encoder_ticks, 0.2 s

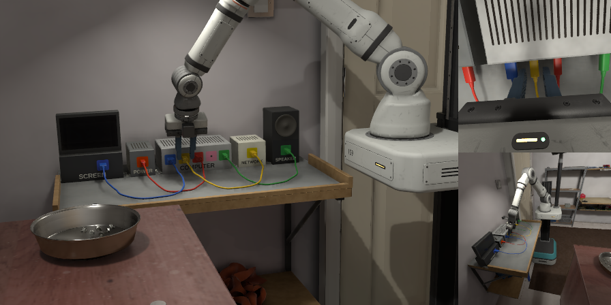R joints 25 44 102 -35 31 95, 553 -316 60, 0 -31 -95, -100 1 -1, 26. Torso joints 544. Base. Camera 834 1328 442, -23 -95 -22, -97 25 -3
2335,2546,3206,1651,2398,3131,26,544,0,0,2048

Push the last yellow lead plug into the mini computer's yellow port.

2307,2482,3230,1686,2440,3115,26,544,0,0,2048
